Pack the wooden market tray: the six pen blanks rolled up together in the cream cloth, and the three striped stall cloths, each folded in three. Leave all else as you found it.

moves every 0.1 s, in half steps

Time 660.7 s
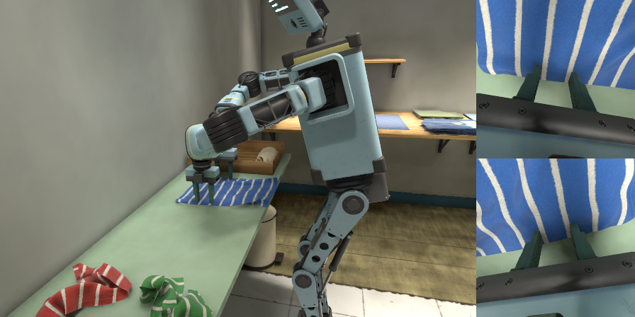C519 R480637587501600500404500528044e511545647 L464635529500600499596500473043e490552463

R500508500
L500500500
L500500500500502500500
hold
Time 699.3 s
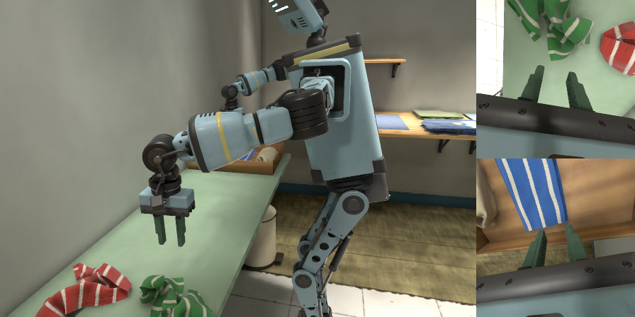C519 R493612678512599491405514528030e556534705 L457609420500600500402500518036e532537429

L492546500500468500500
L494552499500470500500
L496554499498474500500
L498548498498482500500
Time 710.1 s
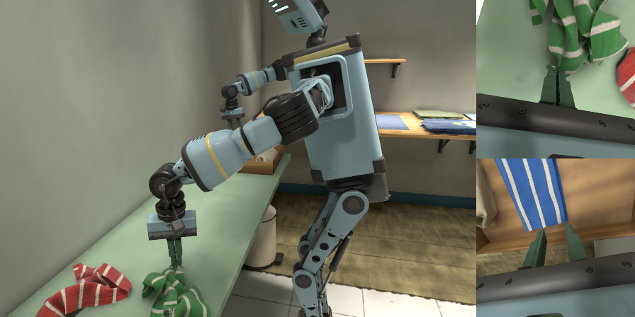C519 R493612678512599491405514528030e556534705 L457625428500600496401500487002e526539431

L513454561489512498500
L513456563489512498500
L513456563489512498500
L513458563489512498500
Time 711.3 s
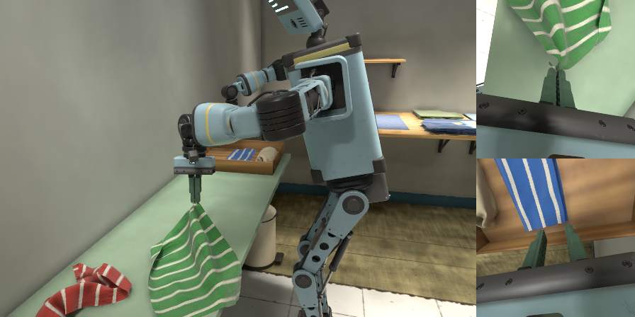C519 R493612678512599491405514528030e556534705 L465607475497598479401500513002e521538433

L510496578496510499500e452500525
L508494578498510498500e451498527
L506492578498510500500e449502531
L510494578498510500500e447506538
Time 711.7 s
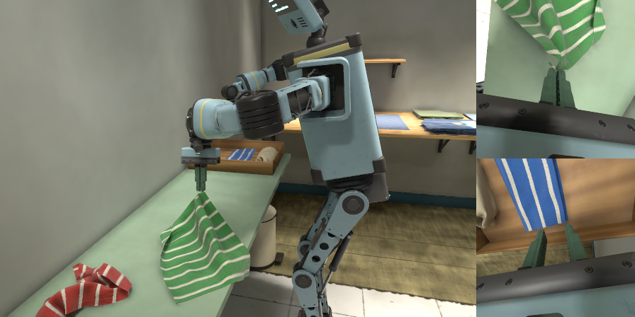C519 R493612678512599491405514528030e556534705 L467606492495597477402500521002e510538439

L508494578498510500500e444502543
L508496578496510501500
L508498578496510501500
L510506578500510498500
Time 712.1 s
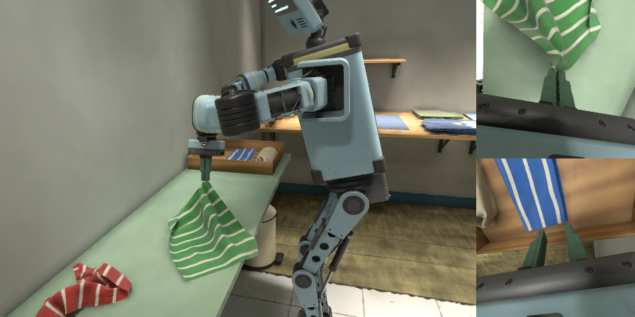C519 R493612678512599491405514528030e556534705 L469605510493597475404500528002e498539450

L510516576500510498500
L508520574500510500500
L508522576502510502500e457510566
L508522576502508500500
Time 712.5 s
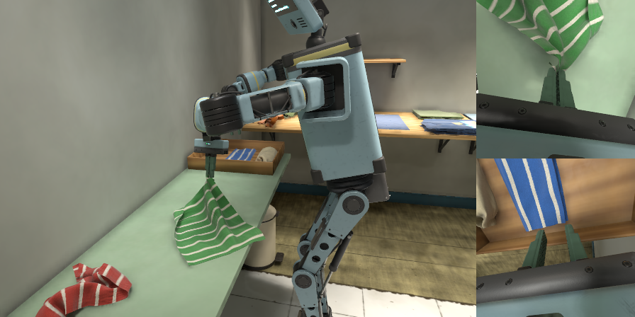C519 R493612678512599491405514528030e556534705 L471610527491597476406500535002e487542463

L508522576500508500500
L508524576500510500500
L508522576500510500500
L508522576500510500500
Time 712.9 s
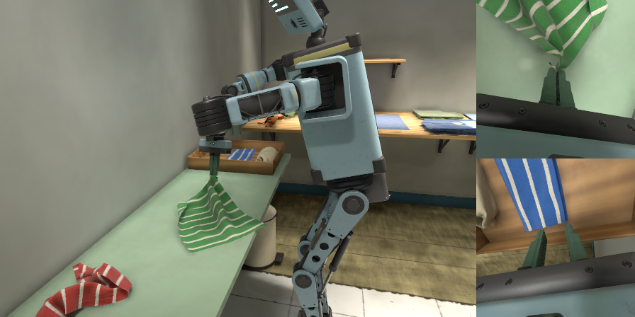C519 R493612678512599491405514528030e556534705 L472615544490597476409501542002e480547479

L508526574502508502500e481516574
L509534572502508502500
L510540567500510500500
L510544565500510500500
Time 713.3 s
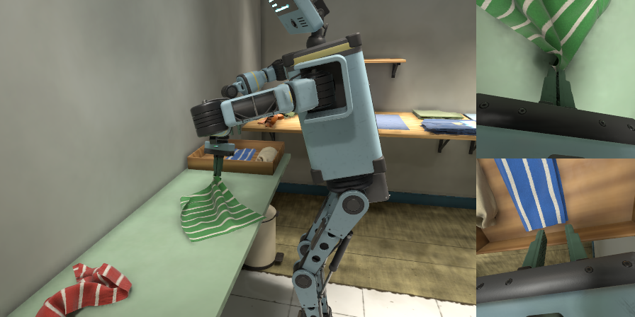C519 R493612678512599491405514528030e556534704 L475623559489597477412501548002e476552495

L509542561502510500500
L506534548502508500500
L505524534
L502512518500502502500
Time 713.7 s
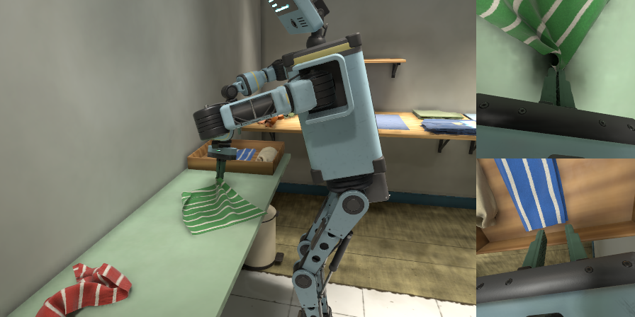C519 R493612678512599491405514528030e556534704 L476629569488597478414501551002e477557506

hold
hold
hold
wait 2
L493500514502504500500
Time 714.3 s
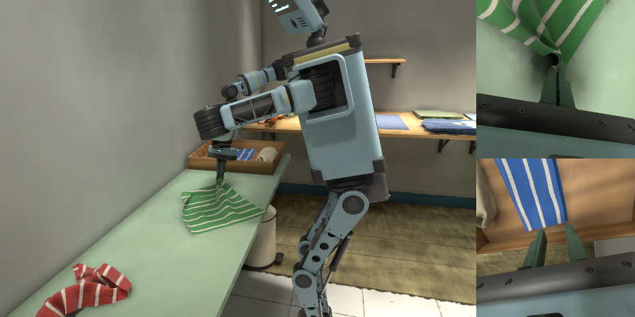C519 R493612678512599491405514528030e556534704 L476629569487597478414500552002e477557507

L484502530502506498500e498494527
L475502546502508498500
L468502560503512497500
L466502562505512497500
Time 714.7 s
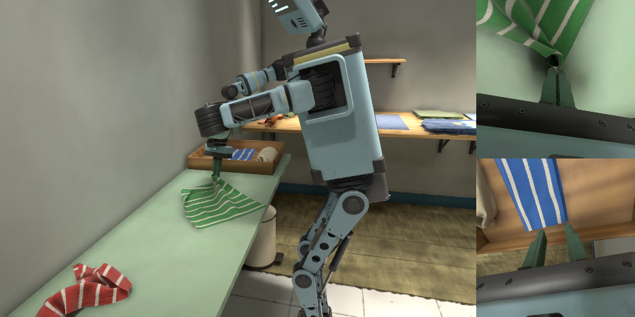C519 R493612678512599491405514528030e556534705 L470630579487597480418501557002e477557515

L466502560503512497500
L464504561504514499500
L464508561502514500500
L461512559500516500500
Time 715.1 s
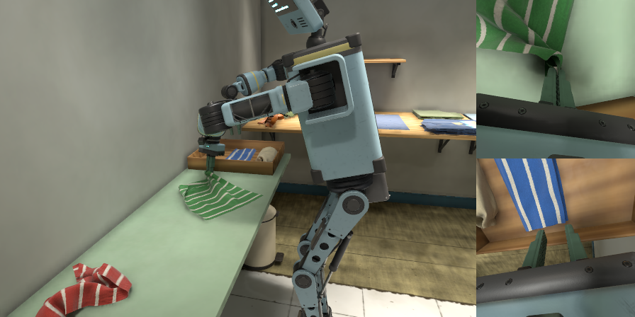C519 R493612678512599491405514528030e556534705 L463631592488598483424501565002e479558527

L463510555500516502500
L470508543502512502500e514496548
L478506529502508502500
L489502515
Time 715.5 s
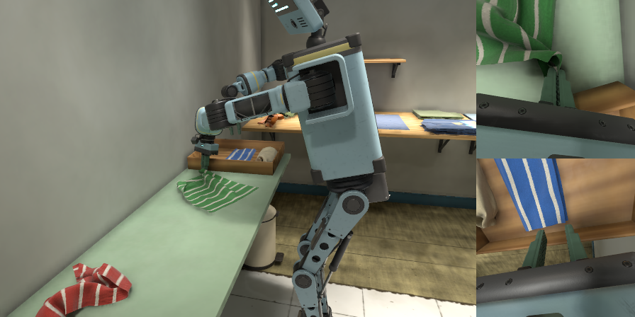C519 R493612678512599491405514528030e556534705 L456633602486598485430501572002e483558538

L499502504500502500500
hold
hold
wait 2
L498500500500500500540
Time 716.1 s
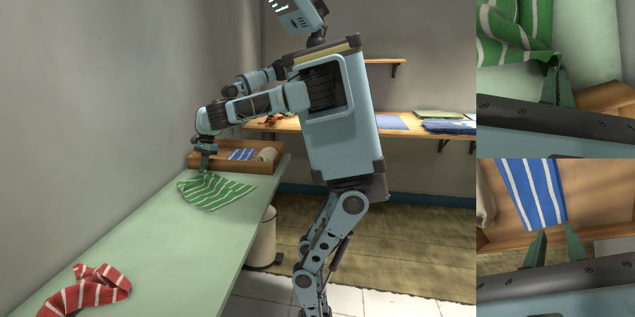C519 R493612678512599491405514528030e556534705 L456633602486598485431501572002e483558539

L498500500500500500540
L500500500500500500540
L502500500500500500540
L500500500500500500537
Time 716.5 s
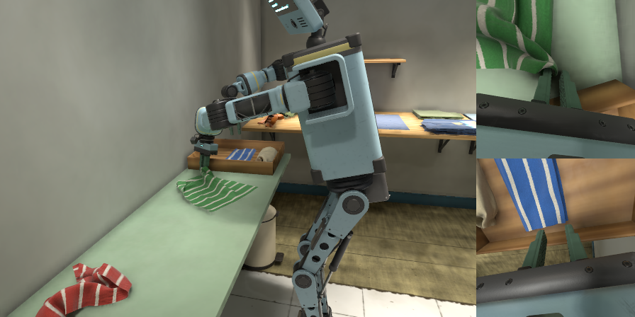C519 R493612678512599491405514528030e556534705 L456633602486598485431501572021e483558539

hold
hold
hold
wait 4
R501492494502500502514 L502480498502506500500
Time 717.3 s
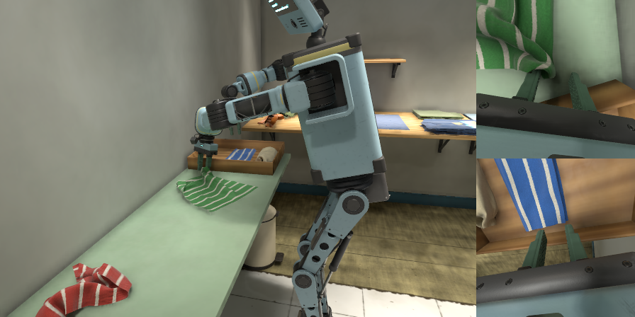C519 R493612678512599491405514528030e556534705 L456633602486598485431501572044e483558539

R503482487505502505500 L501456496503514497500
R504472483506502509500 L500436492505520493500
R508468478509502512500 L502430489506524491500
R505468474509504512500 L499442478505530493500
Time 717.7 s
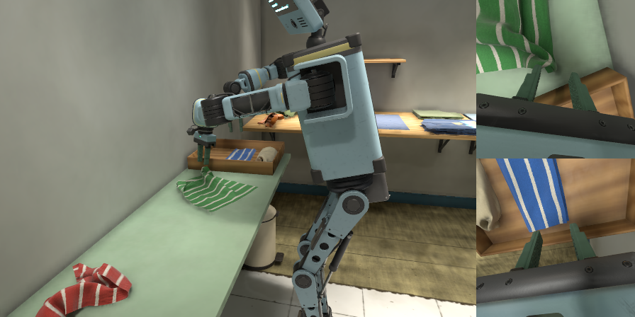C519 R494607674505600496405506530044e559531706 L456620601488599491442500582044e479552532

R504472471508504510500 L499464465501534494500
R503480465 L497478458501536494500e485480450
R504488460502502502500 L495482456501536494500e487480450
R503492456 L496486454499536494500
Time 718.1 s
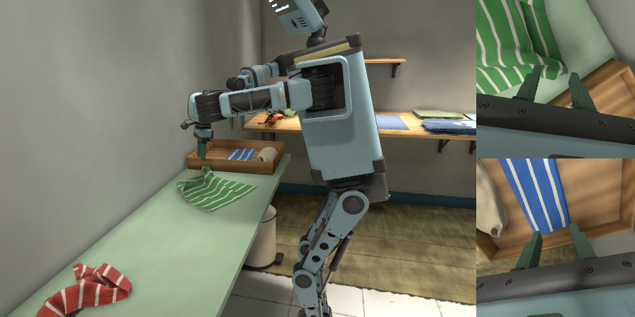C519 R494602666500600500405500532044e558529705 L455614592490599495467501594044e476547520

R503496456500502500500 L496488454499534494500
R503496456 L497484456501534494500
R503496454500502500500e477490489 L496484454501536494500
R502496453500504498500 L496486454499536494500
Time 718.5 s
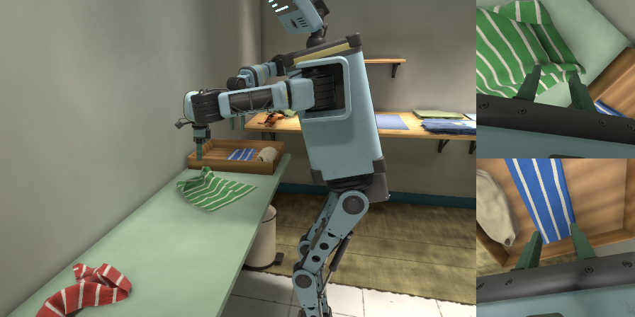C519 R495601656500600501406500533044e553528703 L454611582493600498494502600044e474545509

R501496455 L496486454499536494500
R501496455498502500500 L496484454501536494500
R503496454 L496484454501536494500
R501498455500502500500 L498486453499536494500e505484458
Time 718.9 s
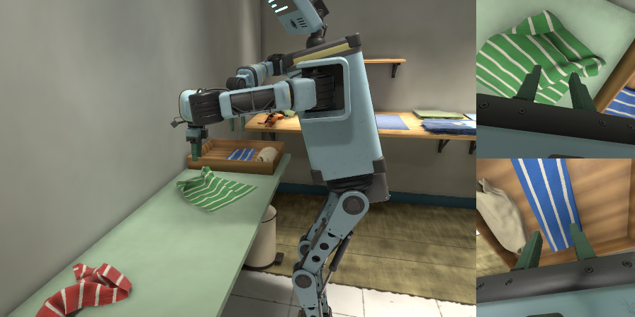C519 R495600646500600500407500536044e547527700 L454607572497600499521501598044e475544498

R501500455 L498486453499536494500
R499504455500504500500 L497490458501536496500
R499508455 L498494460499536496500
R499508455500504500500 L499498465500536498500
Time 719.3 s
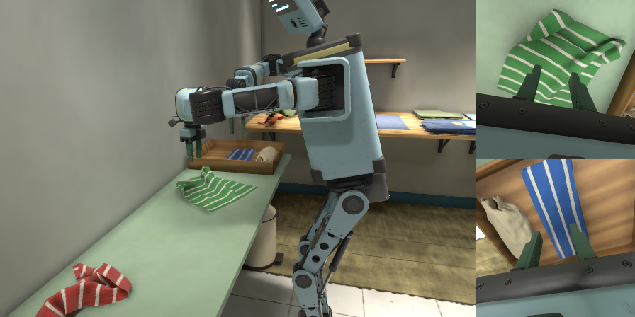C519 R495601636500600500407500538044e541527695 L453605562500600499548501588044e476541489

R499508455e470498476 L498502470500536500500
R499508455498502500500e470498474 L500506469500536500500
R499506455498504500500 L500506469500536500500
R499508455 L498506470500536500500
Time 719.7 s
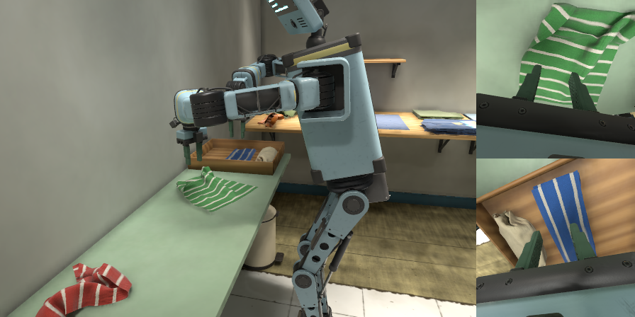C519 R494603626500600500408500540044e534527689 L453606555499600500570501571044e478542483

R497508456500504500500 L498506472500536498500
R499508455 L500508471500536498500e508494478
R499508455500502500500 L500506469500536500500
R499508455500504500500 L500504471500536500500
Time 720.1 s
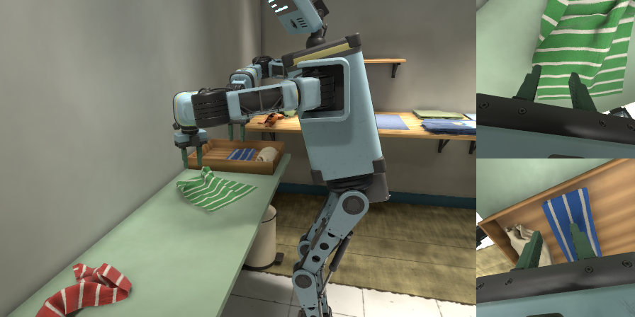C519 R494604616500600500409500542044e527529682 L453607549500600500587500549044e480541477

R499508455 L500508469500536500500
R497508456500502500500 L500508469500536500500
R497508456500504500500 L498506470500536500500
R499508455e478500464 L498506472500536500500
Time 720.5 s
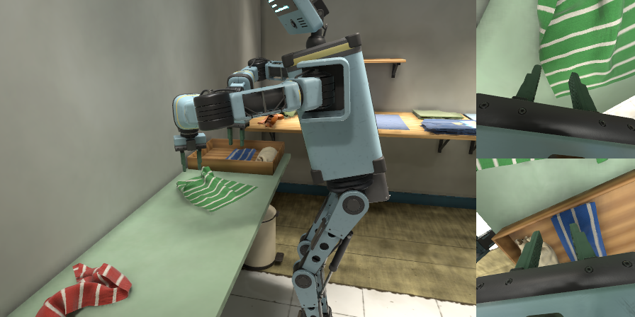C519 R493606606500600500411500545044e522530674 L452609542500600500597500522044e482541472

R499508455500502500500 L501508475500536500500
R497508456500504500500 L500512482500536500500
R499512457 L501518487500536500500
R498512460498504500500 L502518491500536500500
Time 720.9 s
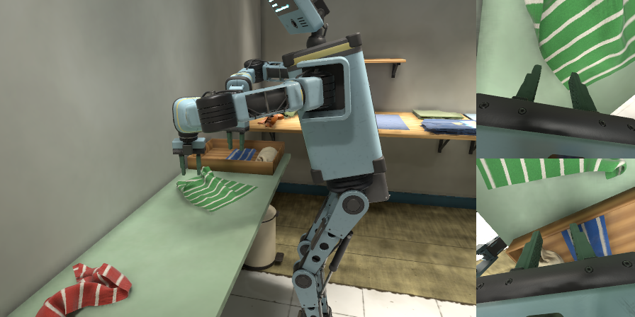C519 R493608596501600501412500547044e517532666 L453611538499600500600501495044e484542468

R496516460 L503520493500536500500
R494524462500502500500 L503520493500536500500
R494528464500502500500 L503520493500536500500e500500498
R495530466500504500500 L503520493500536500500
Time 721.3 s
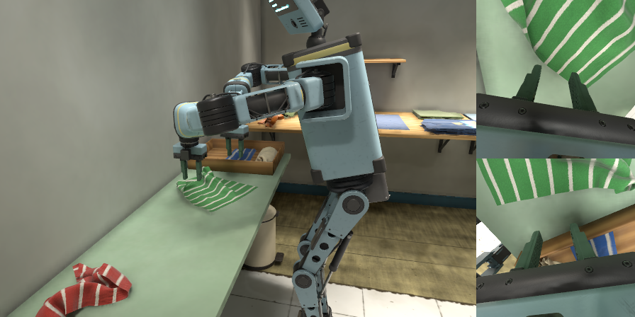C519 R492613588501600500413501548044e514536658 L453616536500600500594500467044e485543468

R495532468e489516466 L501520494500536500500
R493530467500502500500 L501520494500536500500
R493530467498502500500 L503520493500536500500
R495532466498504500500 L503522493500538500500
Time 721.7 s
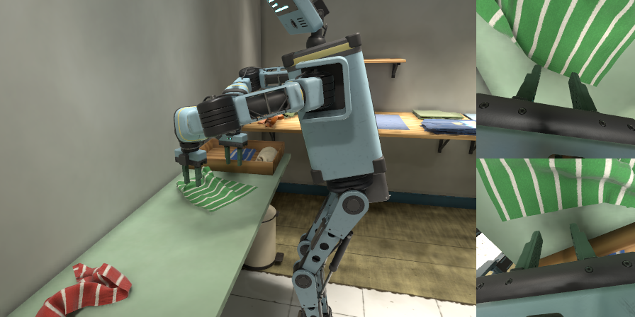C519 R490620581501600500414501550044e511540650 L454620535500600500582500442044e485544467

R493528469 L503520493500536500500
R495522475 L501514496500528500500
R496516482 L502510498500518500500
R500508492500502500500 L502506500500508500500
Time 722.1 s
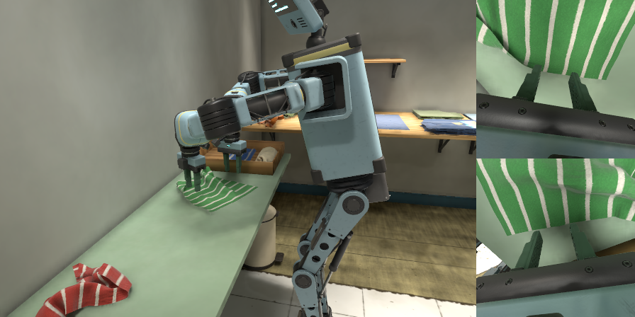C519 R489625575501600500414501551044e510544644 L454624533500600500567500426044e485546467

R500502498 L500502500500502500500
hold
R500500500
R500504500 L500504500
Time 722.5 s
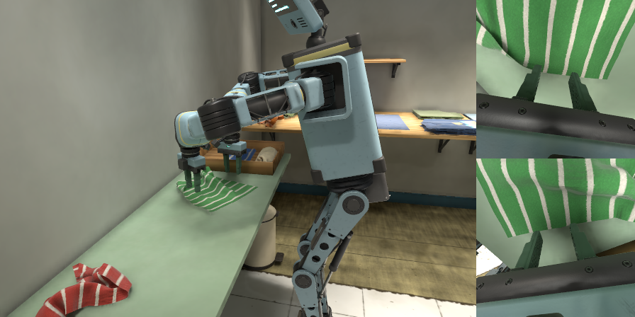C519 R489626575501600500415501552044e510545644 L454624533500600500566500425044e485546467

R496522501 L502522498
R490542502 L502544498
R492552502 L500554498
R496550501e504524489 L500550498e498516511
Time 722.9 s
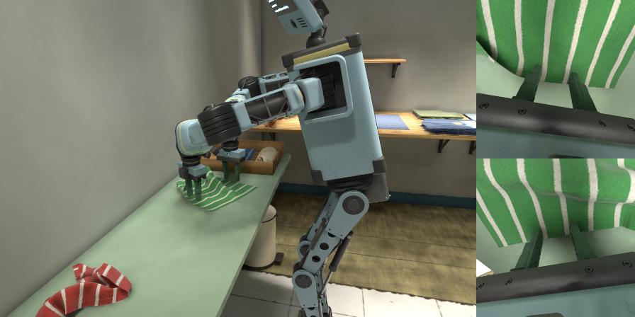C519 R488635575501600500415501552044e511550643 L454634533500600500566500425044e485550468

R500530500 L502530500
R500508500
L500502500
hold
hold
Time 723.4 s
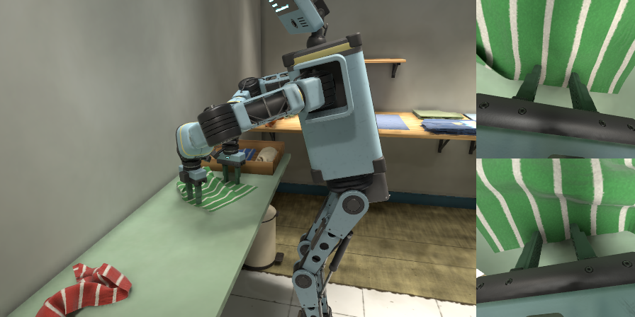C519 R488637575500600500415500552045e511551642 L454636533500600500566500425044e485551469

hold
R500504500
R500506500 L500504500
hold
L500506500
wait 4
R500504500500500500500
hold
